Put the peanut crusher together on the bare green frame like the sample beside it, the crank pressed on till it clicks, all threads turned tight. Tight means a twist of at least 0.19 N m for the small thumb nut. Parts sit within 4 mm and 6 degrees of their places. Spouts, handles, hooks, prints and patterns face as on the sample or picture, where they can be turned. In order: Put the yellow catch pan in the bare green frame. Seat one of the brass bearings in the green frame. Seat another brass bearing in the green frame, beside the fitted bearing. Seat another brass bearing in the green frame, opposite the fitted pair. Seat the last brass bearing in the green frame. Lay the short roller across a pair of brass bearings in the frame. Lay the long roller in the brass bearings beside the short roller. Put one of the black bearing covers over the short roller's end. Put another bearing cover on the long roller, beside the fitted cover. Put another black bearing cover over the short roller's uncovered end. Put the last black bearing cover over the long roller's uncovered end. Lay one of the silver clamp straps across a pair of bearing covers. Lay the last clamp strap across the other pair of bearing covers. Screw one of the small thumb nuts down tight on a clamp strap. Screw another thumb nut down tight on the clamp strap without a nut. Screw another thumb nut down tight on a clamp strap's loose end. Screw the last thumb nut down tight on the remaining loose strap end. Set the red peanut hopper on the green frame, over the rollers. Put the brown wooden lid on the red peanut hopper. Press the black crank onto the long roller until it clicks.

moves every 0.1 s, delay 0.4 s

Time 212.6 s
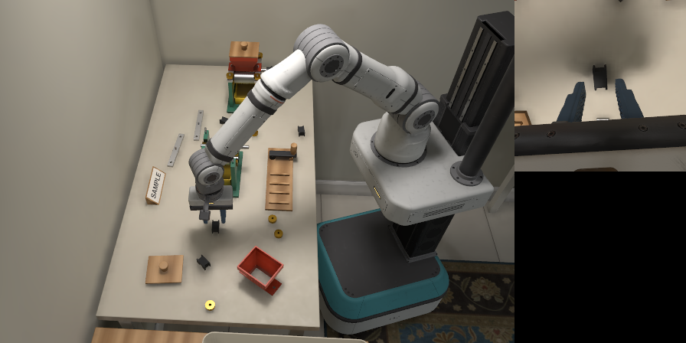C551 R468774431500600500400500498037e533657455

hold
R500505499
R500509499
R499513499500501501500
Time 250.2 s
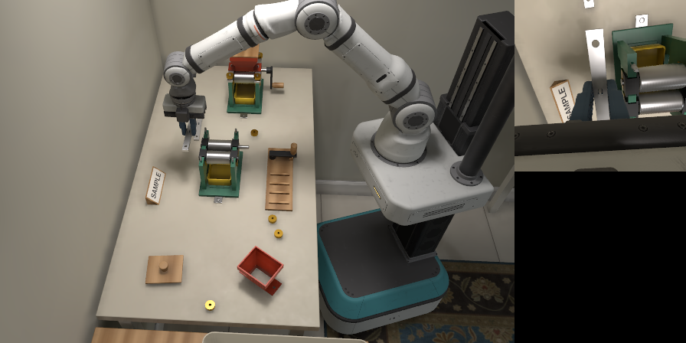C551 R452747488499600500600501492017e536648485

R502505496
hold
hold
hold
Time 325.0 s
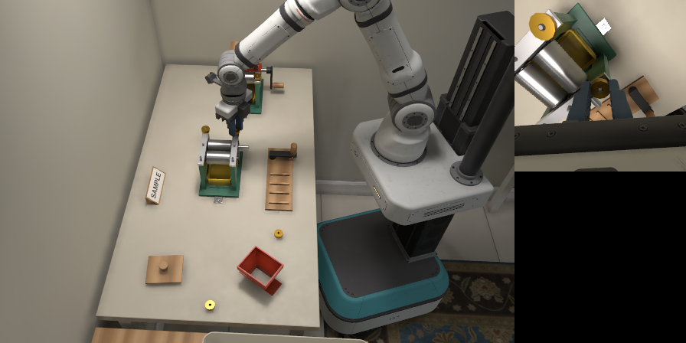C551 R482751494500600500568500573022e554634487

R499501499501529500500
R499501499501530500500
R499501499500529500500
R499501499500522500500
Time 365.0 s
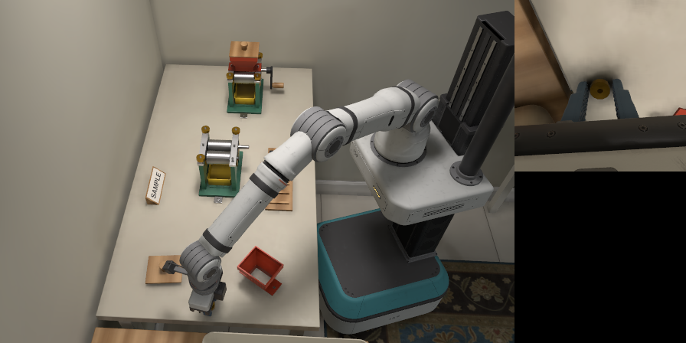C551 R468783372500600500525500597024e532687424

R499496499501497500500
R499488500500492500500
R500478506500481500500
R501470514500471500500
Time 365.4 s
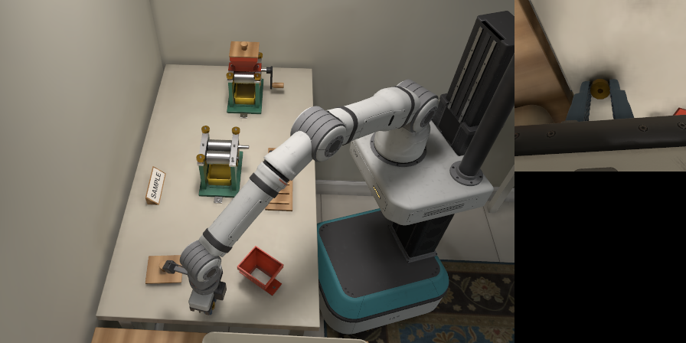C551 R468783373500600500525500597023e532687424

R502465524500463499500
R504466534500458499500
R504470541500455499500
R505473544500454500500
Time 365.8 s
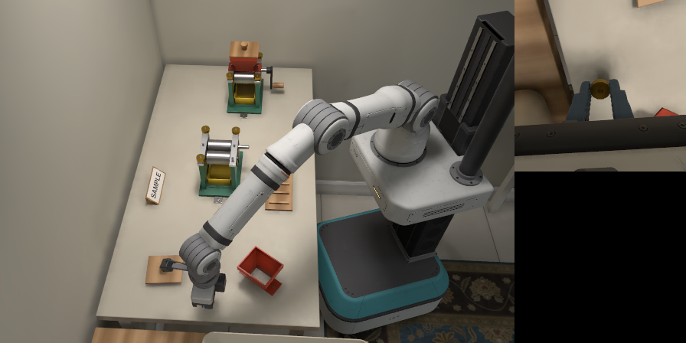C551 R468774376500600500499500600023e534679427

R505476546500454500500
R506479547501454500500
R506481548501455500500
R506483548501455499500
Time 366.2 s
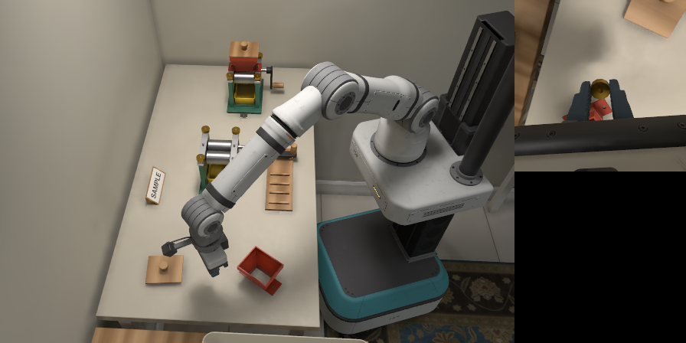C551 R471760393500600499439501579023e538662438

R506485550500454499500
R505487550500454500500
R505488550500455500500
R506489550501455500500
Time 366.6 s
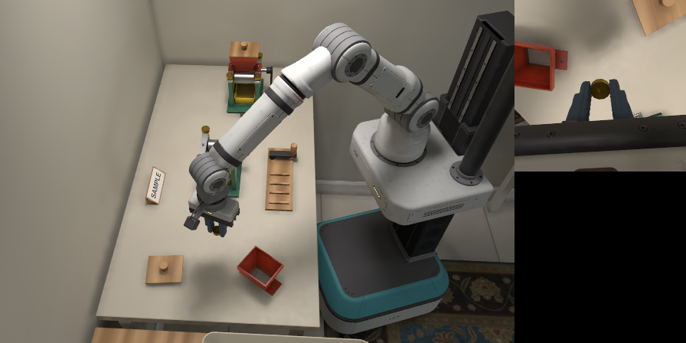C551 R474751414500600500403500524023e544649451

R506491551501454500500
R506493551500454500500
R506496550500456499500
R506499547500459499500
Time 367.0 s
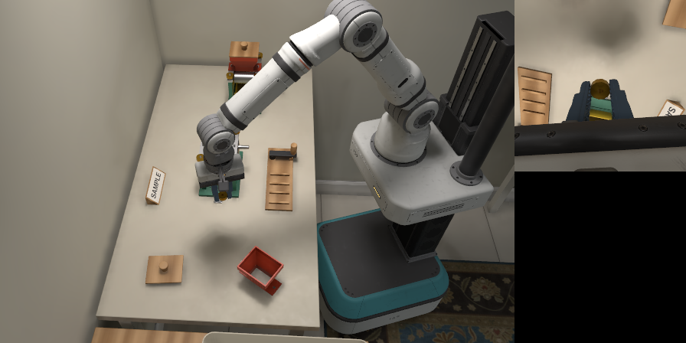C551 R476745436500600500409500458023e550640463

R505503537501466500500
R503507526501474500500
R501508514501484500500
R500508506500491500500
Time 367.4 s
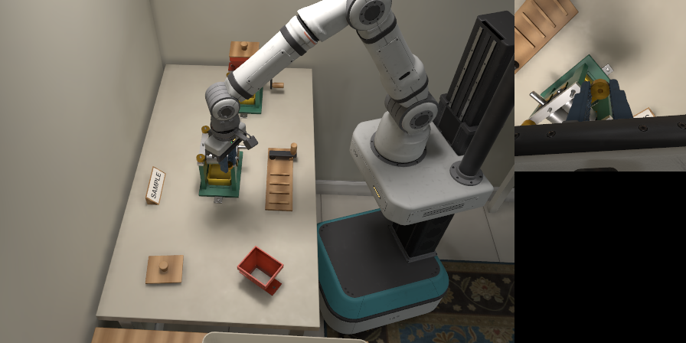C551 R480743460500600499459500409022e555635473

R500505501500496500500
R499503499500498500500
hold
hold
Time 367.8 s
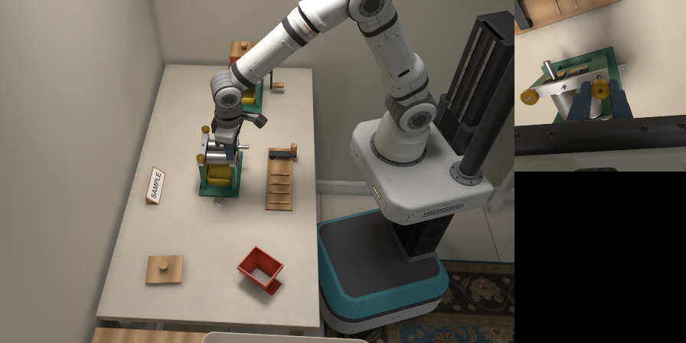C551 R481745466500600500479500402022e556634476

hold
hold
R499505498
R499508497
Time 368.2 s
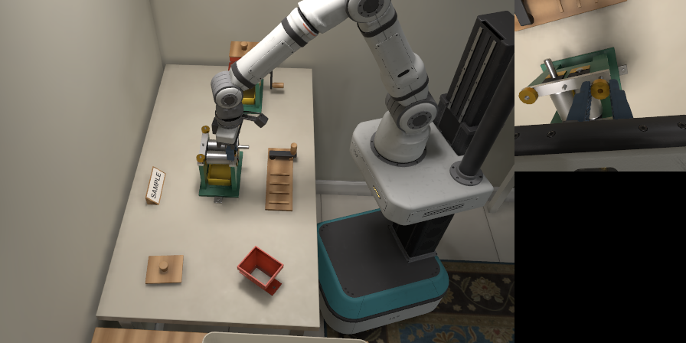C551 R481746466500600500480500402022e555634476

R499509497
R499508499
R499508499
R499509499
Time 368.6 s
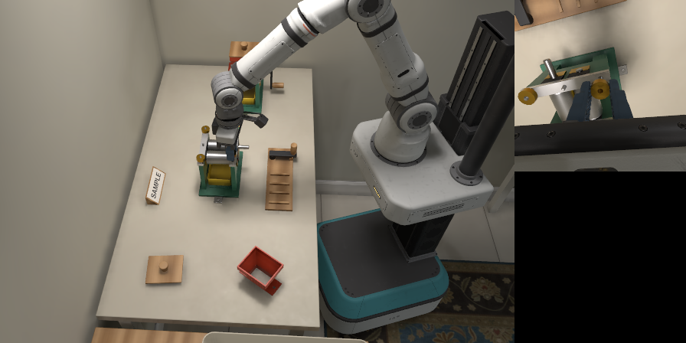C551 R480747466500600500480500402022e555635476

R499507499
R499506499
R499505498
hold
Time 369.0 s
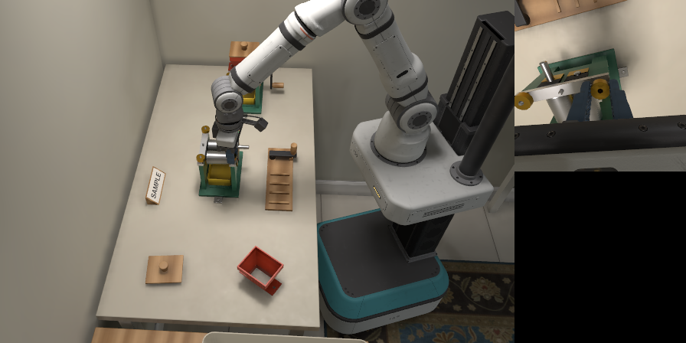C551 R481750466500600500480500402022e553636476

hold
R498503499500524500500
R498503499501548500500
R498503499501557500500
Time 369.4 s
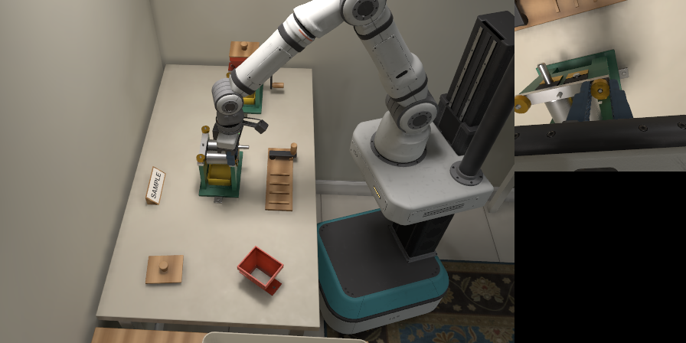C551 R481751466500600500480500402022e553636476

R498503499501558500500
R498502499501559500500
R498502499501559500500
R498502499501558500500
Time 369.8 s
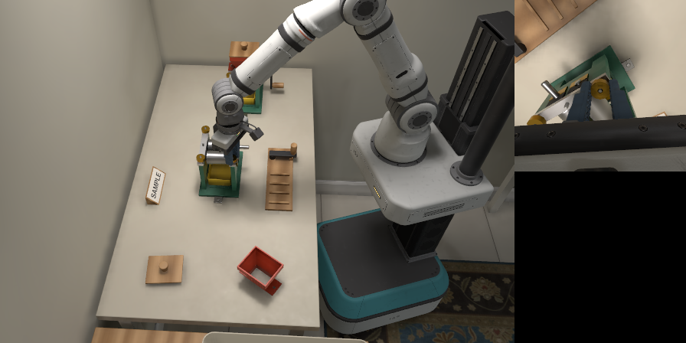C551 R481751466500600500432500426022e553636476

R498502499501558500500
R498502499501559500500
R498502499501559500500
R498502499501558500500
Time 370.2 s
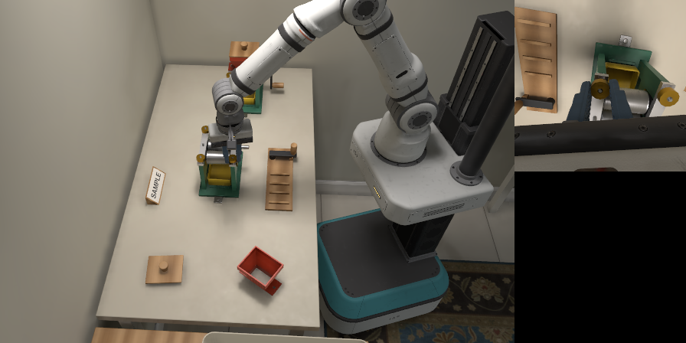C551 R481751466500600500400500503022e553636476

R498502499501558500500
R498502499501559500500
R498502499501559500500
R498502499501559500500
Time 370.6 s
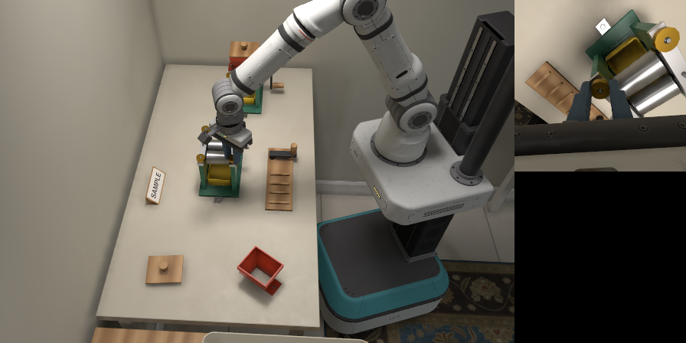C551 R481751466500600500437500577022e553636476

R498502499501558500500
R498502499501558500500
R498502499501559500500
R498502499501559500500
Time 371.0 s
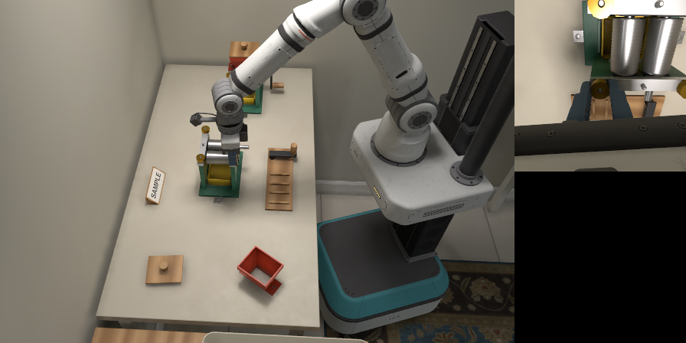C551 R481751466500600500517500599022e553636476

R498502499501559500500
R498502499501558500500
R498502499501558499500
R498502499501559499500
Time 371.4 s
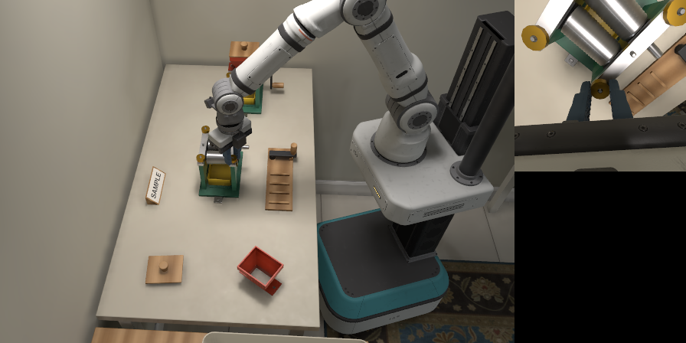C551 R481751466500600499585501552022e553636476

R498502499501559500500
R498502499501558500500
R498502499501554500510
R498502499501535500500
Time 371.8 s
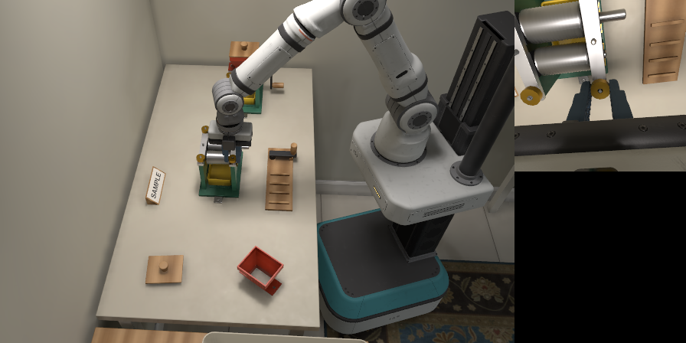C551 R481751466500600500595500470022e553636476

R498502499501514500500
hold
R500501498500496500500
R500501498500476500500
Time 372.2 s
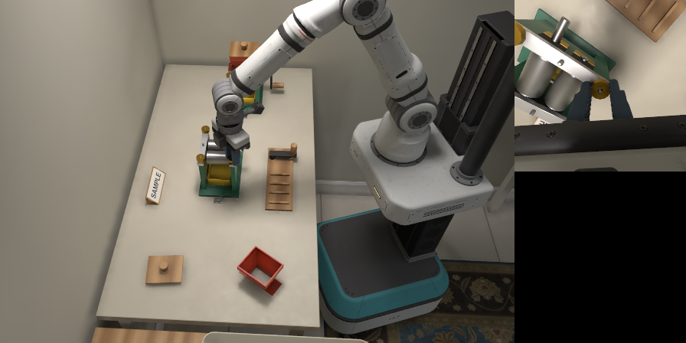C551 R480751466500600500551500414032e552636476

R499502499500456500500
R499502499500445500500
R499502499500443499500
R500501499500443499500
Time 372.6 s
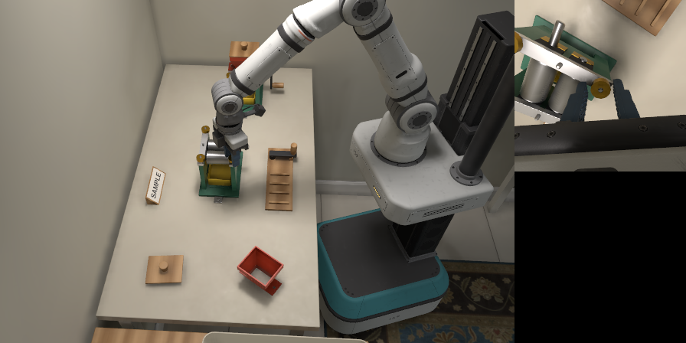C551 R480751466500600500562500421032e553636476

R500501498500443500500
R500502498499443500500
R499502499500443500500
R498502499500443500500
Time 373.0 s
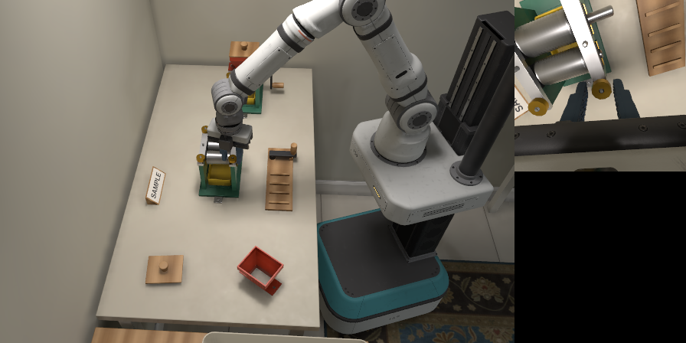C551 R480751466500600500600500492032e552636476

R499501499500443499500
R500501499500443499500
R500502499500443500500
R500502498500443500500
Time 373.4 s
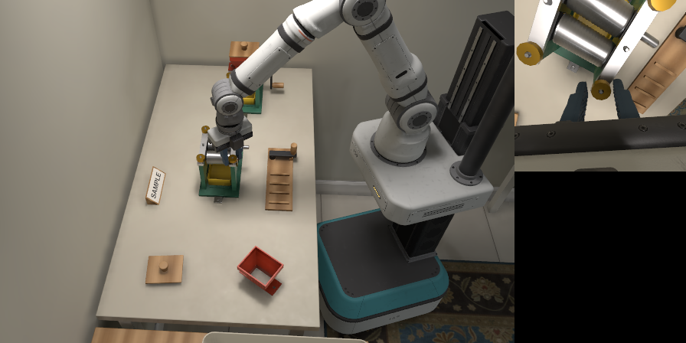C551 R480751466500600500564500576032e553636476

R499501498500443500500
R499502498500442499500
R499502499500443499500
R499502499500443500500
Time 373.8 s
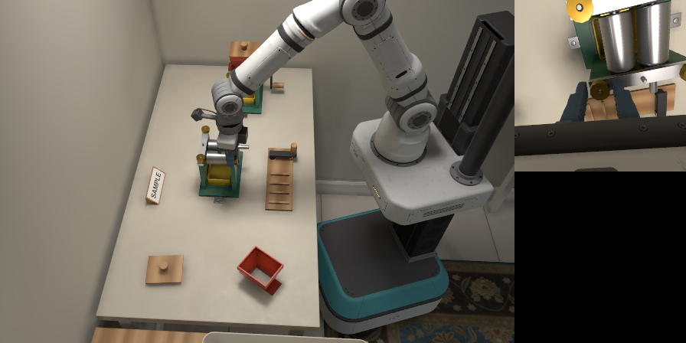C551 R481751466500600500486500599032e553636476

R499501499499443500500
R500501499500443500500
R500502499500443500500
R500502498500443500500
